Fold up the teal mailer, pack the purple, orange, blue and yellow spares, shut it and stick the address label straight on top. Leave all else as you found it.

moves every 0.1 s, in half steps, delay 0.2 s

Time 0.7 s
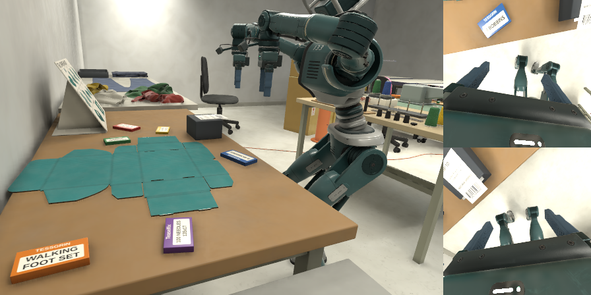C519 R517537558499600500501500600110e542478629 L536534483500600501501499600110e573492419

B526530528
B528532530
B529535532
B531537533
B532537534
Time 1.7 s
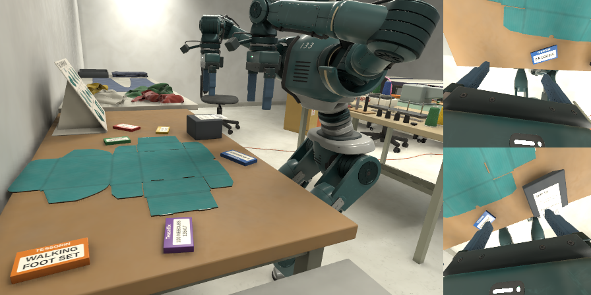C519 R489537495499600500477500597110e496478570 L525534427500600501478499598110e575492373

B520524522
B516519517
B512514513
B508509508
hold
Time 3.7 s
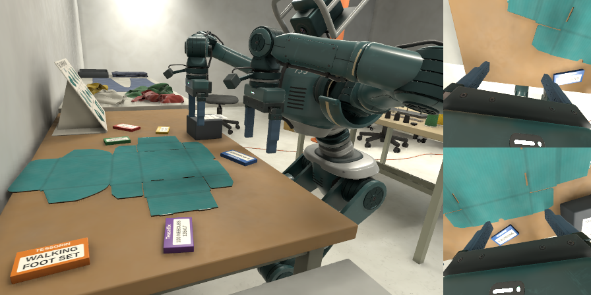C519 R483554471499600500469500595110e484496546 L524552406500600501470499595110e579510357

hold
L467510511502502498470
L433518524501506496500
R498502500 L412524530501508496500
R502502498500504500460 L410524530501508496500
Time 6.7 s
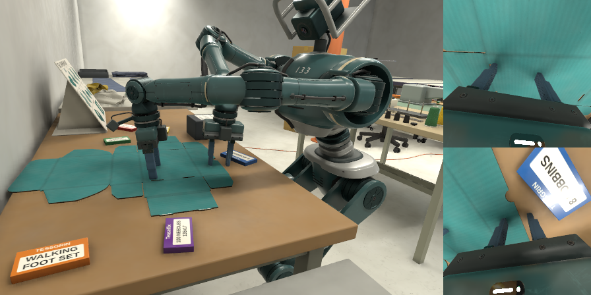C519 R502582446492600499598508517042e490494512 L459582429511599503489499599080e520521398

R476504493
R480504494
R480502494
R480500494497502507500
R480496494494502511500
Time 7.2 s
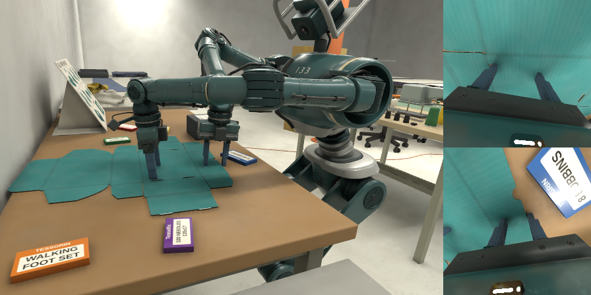C519 R499582445494600499598506518043e489496512 L459582429510599503489499599080e521521398

R480492494489500515506
R480490494477500515500
R480488494464496513500
R480488490462482512500
R480488490468470513500
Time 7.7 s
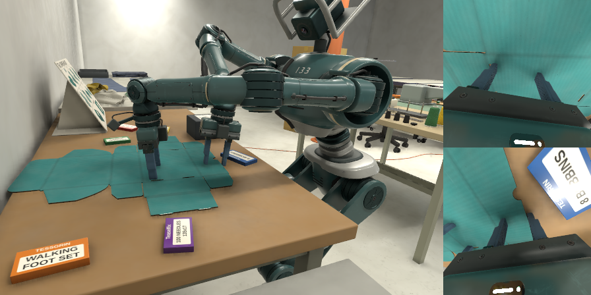C519 R499581445487598487597515518044e490493515 L458582428510599503489499599080e521521398

R480482490480474520500
R480474492493488528500
R478468492507504535500e541448461
R474462491514514538500 L511534504
R467460488518518537500
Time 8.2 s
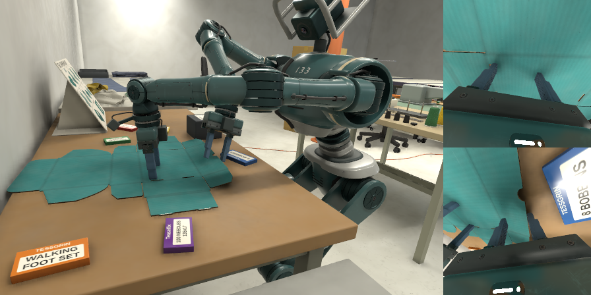C519 R498576444475592469588535531042e492486521 L458582428510599503489498599080e521521397

R461462490519518531500
R454468495512512518500
R446474505505504505500
R431480522502500500510
R424484536
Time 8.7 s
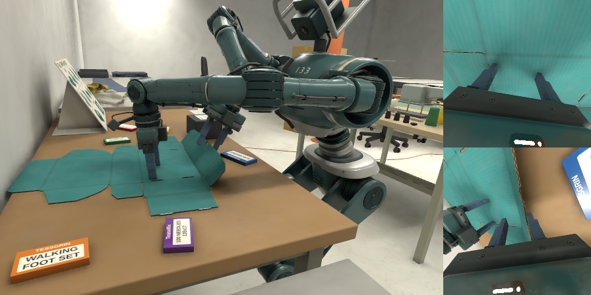C519 R491567443454587485583549527041e500479512 L458582428510599503489499599080e520521397

R420494547
R419506553500502502489e479504557
R425514552e483506548
R436518548
R450520537
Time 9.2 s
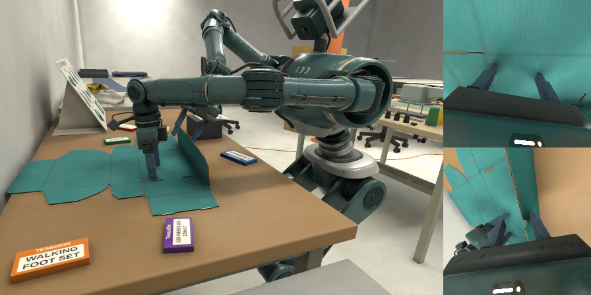C519 R472565453454588484583548527047e494480526 L458582429510599503489498599080e521521397

R464518526
R480514514
hold
R494504501
hold
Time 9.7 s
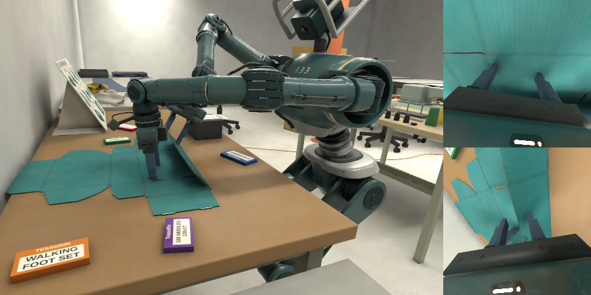C519 R463569460454587484583549527041e491483533 L458582429510599503489499599080e521521398

R497502505502500500500 L511534502
R500496529505496493500 L504534501
R504492558505494487500 L498534500
R512500577505496485500
R517516582505498487500e498512582
R512530581e494530583
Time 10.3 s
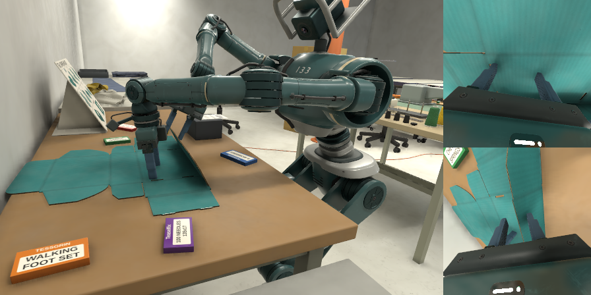C519 R465567469460590485585543530040e490482541 L458582429512599503489498599080e520521399

R504538579502498500500e489552588
R497544566503492504500e488564580
R491540547507482505500e493550555
R475520519513470505500
R461496490518456507500
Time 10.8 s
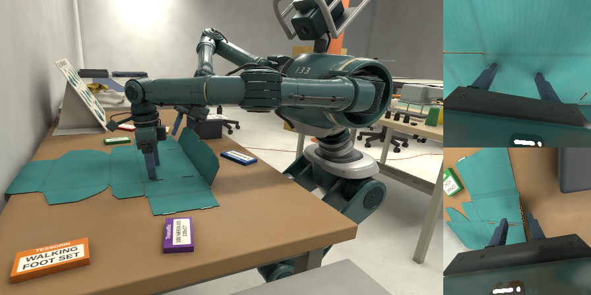C519 R467575489462592486584540535040e489492563 L458582429512599503489498599080e520521399

R460488463529434511500
R469486449537414513500
R482490440539404512500e492482438
R493494436539402510500e493484436
R508500437540404504500
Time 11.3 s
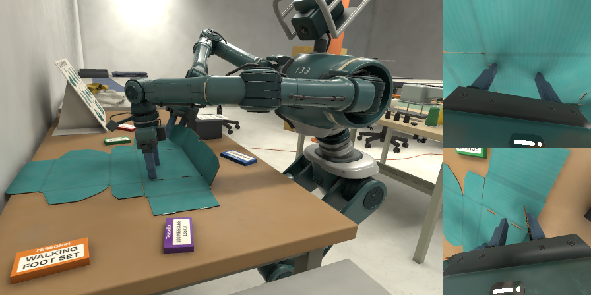C519 R459574483462591487544531584041e487493560 L458582429512599503489499599080e520521399

R519506443538412496500
R525508450527434492500
R528508456518456490500
R527510464510480490500
R527512470504494491500
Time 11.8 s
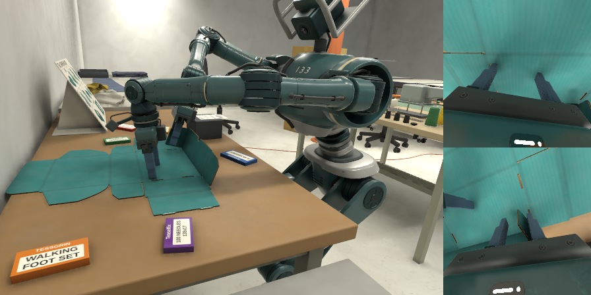C519 R464574468471595490472502596041e485492544 L458582429512599503489499599080e520521399

R526512478502500491500
R522510485
R511508494
hold
hold
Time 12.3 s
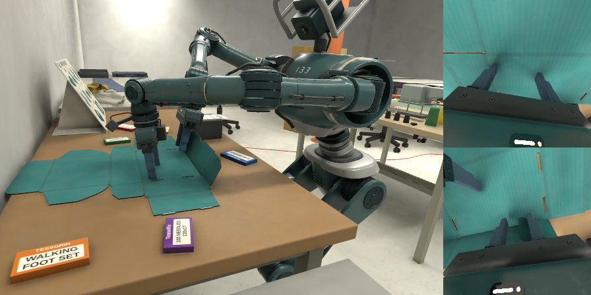C519 R471575462477597492467500594040e484494536 L458582429512599503489499599080e520521399

hold
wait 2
R493506497
R493506495
hold
hold
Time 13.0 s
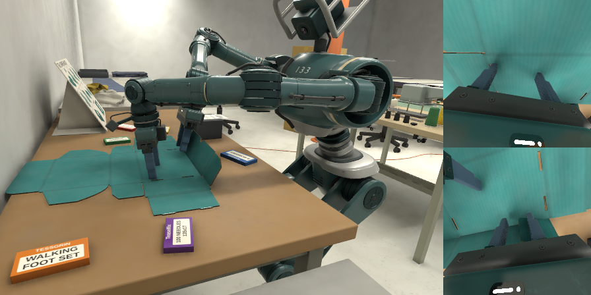C519 R471576462477597492467500594040e484494536 L458582429512599503489499599080e520521399

R466504511501498494500
R435504521502494489500
R416504529501494485500
R408502531499494486500e490528522
R405502534499494486500
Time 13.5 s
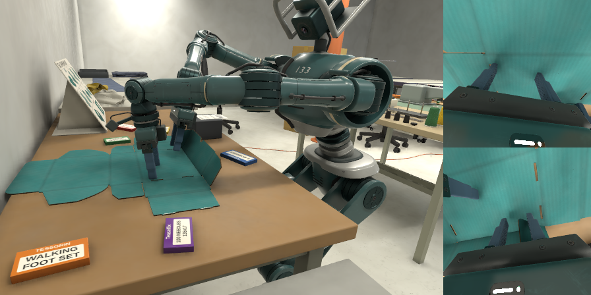C519 R464576464481598492465501594040e483497539 L458582429512599503489499599080e520521399

R403502534501494485500
R405506534502494487500
R407508533502492487500
R413510532502492487500
R420514528502494489500
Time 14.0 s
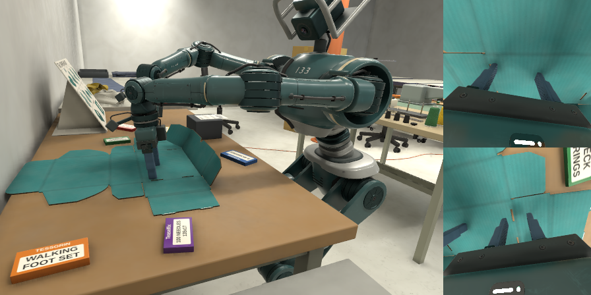C519 R440575473495600492460506591040e480507541 L458582429512599503489499599080e520521399

R443528520501496494500
R471540510
R488536502
R494524499
R494518499
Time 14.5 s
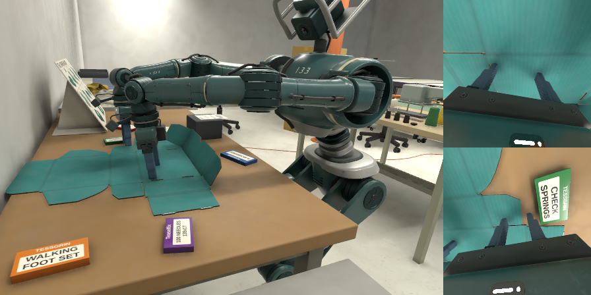C519 R423581480504600492456509589040e479518531 L458582429512599503489499599080e520521399

hold
hold
R498514490500500498500
R500510482
R502508477
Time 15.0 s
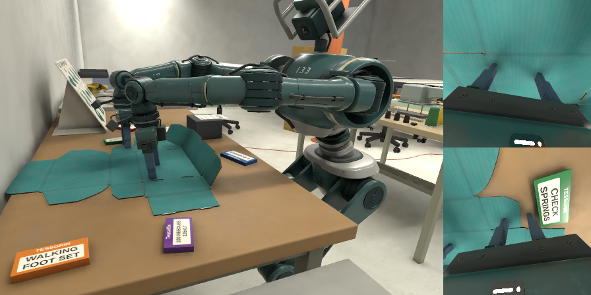C519 R423581480503600493456508589040e479518531 L458582429512599503489499599080e520521399

R503508475
R503508483
R502508487
R500506490
R500504490
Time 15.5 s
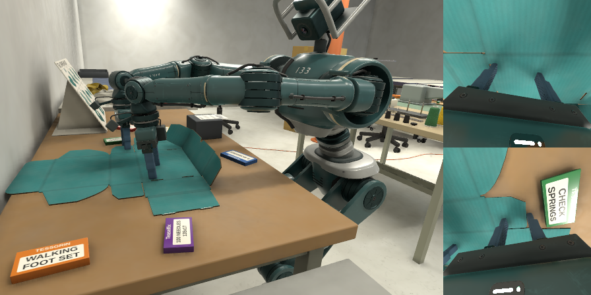C519 R424581477503600493456507590041e479519528 L458582429512599503489499599080e520521399

R500500490491500498500
R500496490484500501500
R498494490476502511500
R498494490472506522500
R498492490472516524500e503474585
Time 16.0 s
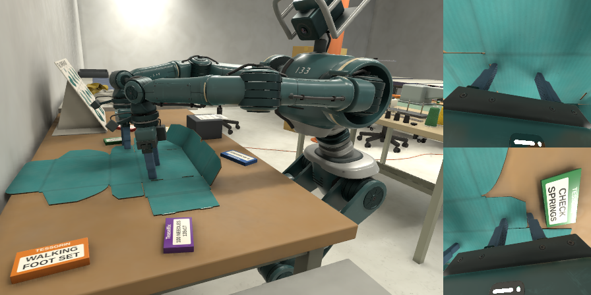C519 R424581477501599486457513589041e478517536 L458582429512599503489498599080e520521399

R500490488473526518500e508474568
R501484485480520500500
R505476483489506484500
R507470474495496475500
R511464463496490468500
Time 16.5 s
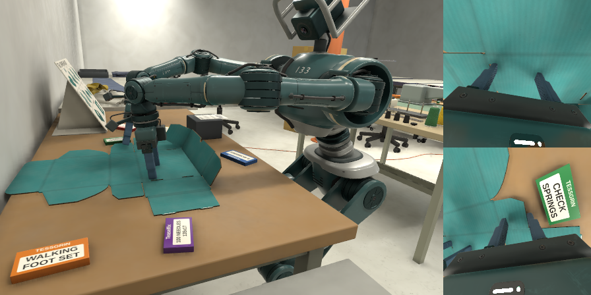C519 R423577476484594469468525591042e479513550 L458582429512599503489499599080e520521399

R515468454498488470500
R516474450503488477500
R517480443512494489500
R518488439518498500500
R518500439515500505500
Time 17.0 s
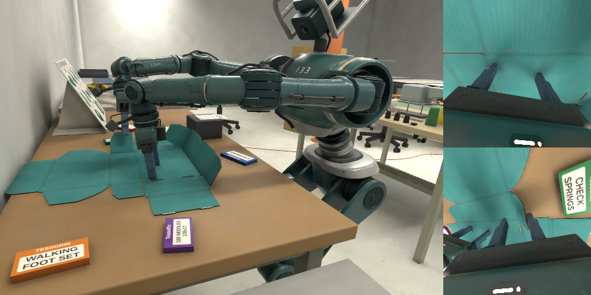C519 R427568468509594468468534589040e479515534 L458582429512599503489499599080e520521399

R517512442
R514522448
R512530457498500498500
R509534465496500499500
R505534476495500497500
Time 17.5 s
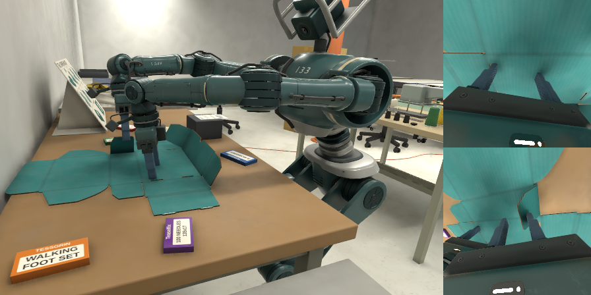C519 R432568453508597477467525591040e482516516 L458582429512599503489499599080e520521399

R503530483495500497500
R500526490496500499500
R497516495
hold
hold
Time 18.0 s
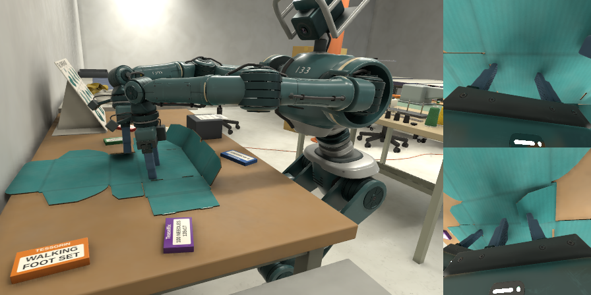C519 R434575447510596473467529590040e483520514 L458582429512599503489499599080e520521399

hold
R514494518502498500500
R533484540506496501500
R530486567507496503500e480452594
R517498584509494502500
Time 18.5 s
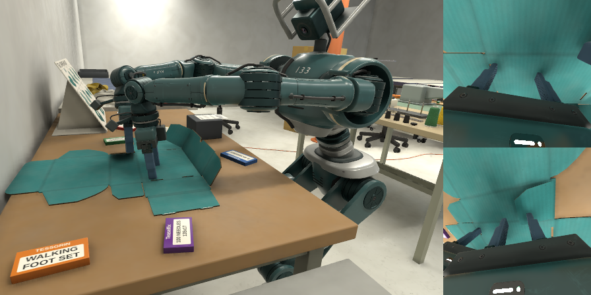C519 R437574450509596474466528590040e482519517 L458582429512599503489499599080e520521399

R503506597508494500500
R492510600508494500500
R481510600509492502500
R473510597511492502500
R468510594511494502500e508492549
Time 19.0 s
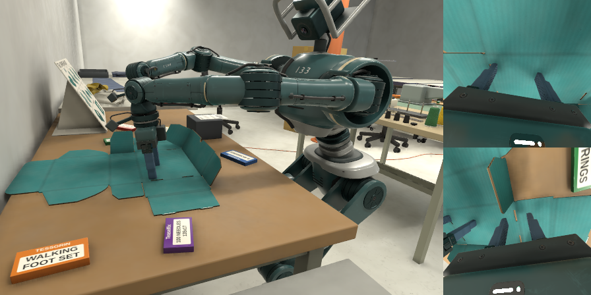C519 R439574477507598482460519590040e479510546 L458582429512599503489499599080e520521399

R468510594511494502500
R470510592509494502500
R470514586509494502500
R479526559507496503500
R486542533
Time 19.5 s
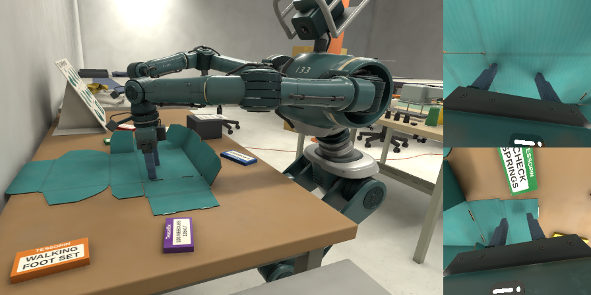C519 R432575500505599490455511588040e481510557 L458582429512599503489499599080e520521399

R492540512
R495526503
R498514498
hold
hold
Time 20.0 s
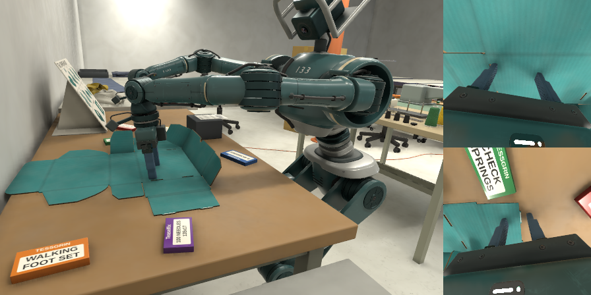C519 R430581507503600492453509588040e481513561 L458582429512599503489499599080e520521399

R500512492
R503510485
R504508479
R507508474
R504508481
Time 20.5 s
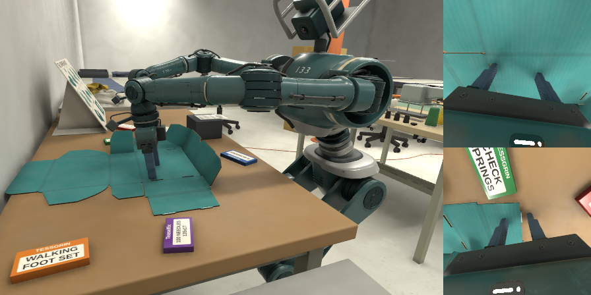C519 R430581506503600493454507588041e481512560 L458582429512599503489499599080e520521399

R502508487
R502506487
R502504487
R502500489491498498500
R500494490484500499500
R500494488475502509500e515496546
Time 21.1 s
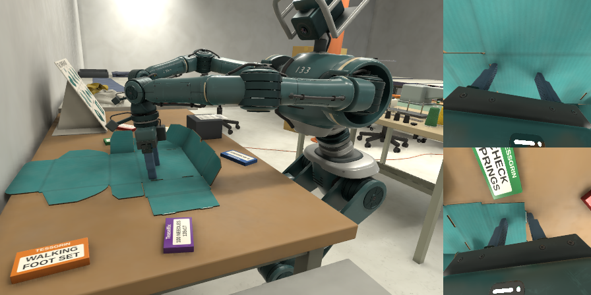C519 R431581504503600492454509588042e481512560 L458582429512599503489499599080e520521399

R500494488471506520500
R499492486470520522500
R497490484473532518500
R500484482485524505500
R502474479498510490500
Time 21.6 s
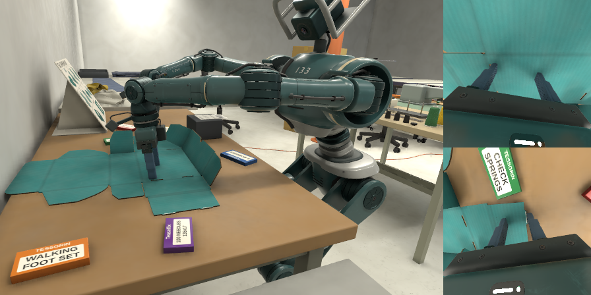C519 R430579504486595472462521590042e486512572 L458582429512599503489499599080e520521399

R505470474506498478500
R508468468509492474500
R510468461509488472500
R512472457507488474500
R514480456503494483500
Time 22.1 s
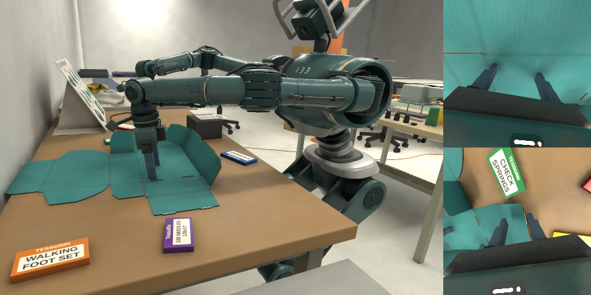C519 R431571500497597477469521593041e485509569 L458582429512599503489499599080e520521399

R513486454501498494500
R514500456511500502500
R512512459520500506473e494480448
R504514479526498509500e498476449
R494506501526500509465
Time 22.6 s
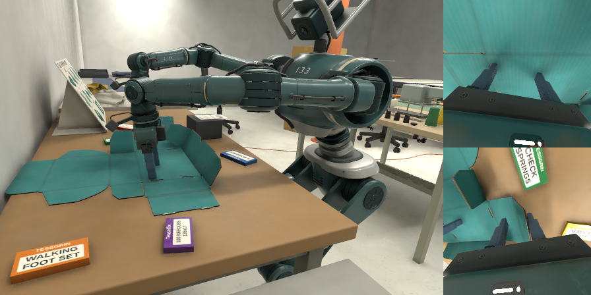C519 R435567490505599485467516593040e481507556 L458582429512599503489499599080e520521399

R493504507517500505500
hold
R498504498502500500500
hold
R495504503
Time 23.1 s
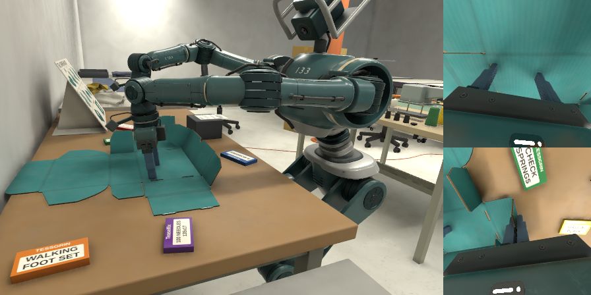C519 R436568489500600499466501594003e481503548 L458582429512599503489498599080e520521399

R495502503
R496492501504500501500
R498480498507500503500
R499470494509500502500
R500464490511500504500
R501460484515500505500
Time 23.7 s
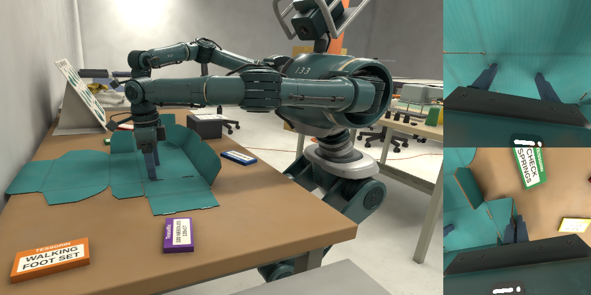C519 R436565488500600500466499594003e482502547 L458582429512599503489499599080e520521399

R502458479517500505500
R505458474515502505500
R508458468513502503500 L500536498
R509464463513500503500
R509468463511500504500
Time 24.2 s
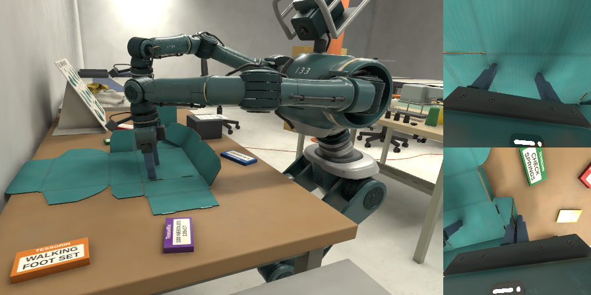C519 R439555481496599511466488593003e484496536 L458582429512599505489497599080e520521399

R503478477 L502538498
hold
hold
R488492521493498497518
R480494543485496495500
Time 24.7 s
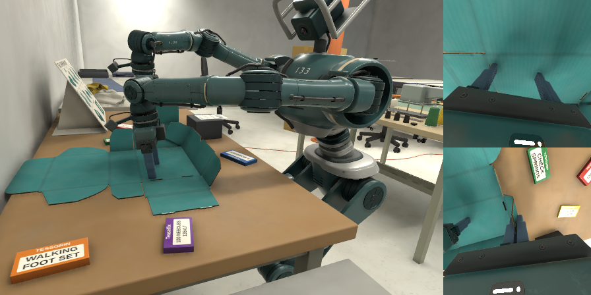C519 R441552475495599515466484593003e485495530 L458582429512599505489496599080e520522399

R473494557480496492500
R476498552482498491500e497504566 L502534498
R487478525489500494500e504490532 L499526496
R500458488 L499516494504500499460
R516470446 L513494483501498506460
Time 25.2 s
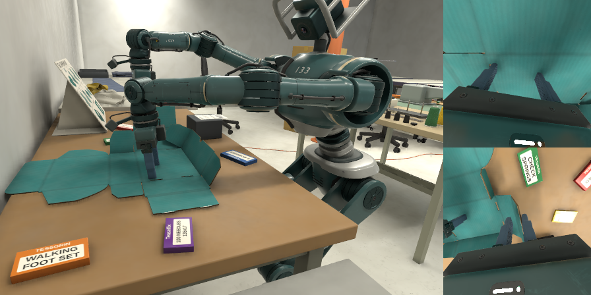C519 R436548487500600500464500593021e484495545 L458582429513599503489498599080e520521399

R526494419500500500480 L532472469498494513460
R533512410 L554464454496490519460
R533522410 L570472445495490524460e581464398
R527548423493500497500 L578488439495490524460
R522572438487500495500 L579496437495488524460
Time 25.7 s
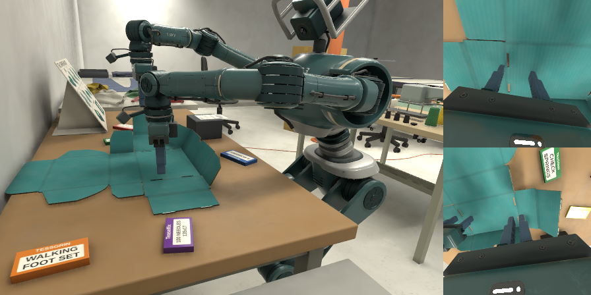C519 R442546470500600500463500593006e485494533 L466577421501600500483500599047e527517387

R516588460484500493500 L577500437494488522467
R512594471482500493500 L579502439494488522500
R508594480485500495500e486544513 L585502454494488522500
R505588487489500496500 L591502473492488522500
R503572493 L593504504492488522500
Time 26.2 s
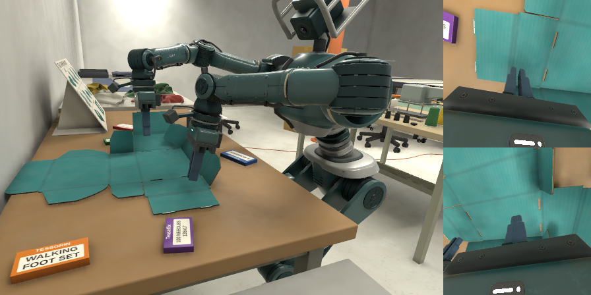C519 R447567456505599488464514592000e482504528 L488576405479598493472500596002e554514364

R500558500 L584508534494490522500
R500542500 L551516561495494515500
R500530500 L513528575497496507500e431498520
R500528500 L484532571e409498533
R500534500 L470528553500500500500e423504532
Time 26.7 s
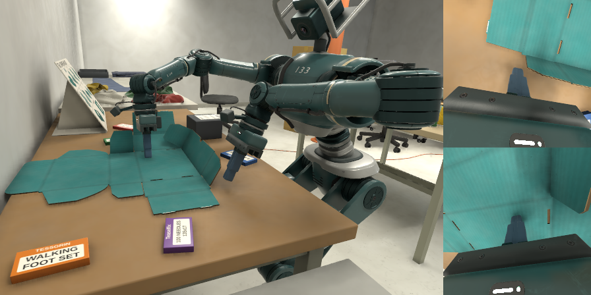C519 R447581455506599484464517592000e480513528 L507578412462591485464500593000e570517357

L468512515e468502515
R500536500 L469496478
L464488464
L459482470
L451482479
